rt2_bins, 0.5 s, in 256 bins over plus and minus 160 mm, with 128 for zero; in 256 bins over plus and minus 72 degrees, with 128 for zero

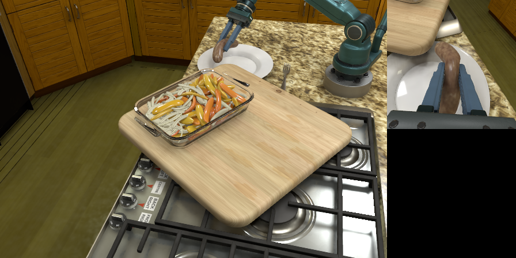R 398 150 80, 3 79 -62, 100 -2 2, 23. Camera -355 1139 770, 52 -56 -65, -76 -65 -5

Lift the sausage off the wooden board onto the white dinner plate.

0 128 128 92 128 127 128 187
